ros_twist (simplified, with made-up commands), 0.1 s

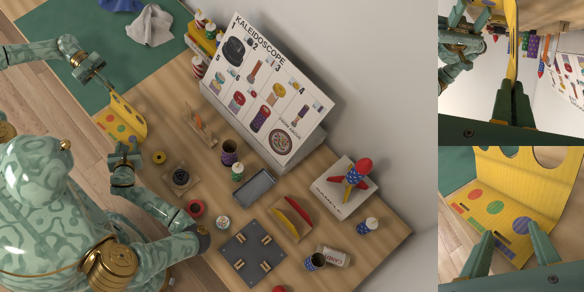R 372 121 17, 55 67 -51, 77 -63 0, 46. L 455 267 136, 3 -99 -17, 99 1 11, 3. Base. Camera 198 -502 1416, 26 25 -93, 69 -72 -1

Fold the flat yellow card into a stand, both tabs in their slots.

right_twist: {linear: {x: 0.000, y: 0.000, z: 0.000}, angular: {x: 0.00, y: 0.00, z: 0.00}}
right_gripper: {position: 0.046}
left_twist: {linear: {x: -0.040, y: -0.001, z: -0.003}, angular: {x: -0.08, y: -0.77, z: -0.04}}
left_gripper: {position: 0.004}
cmd_vel: {linear: {x: 0.000, y: 0.000}, angular: {z: 0.00}}
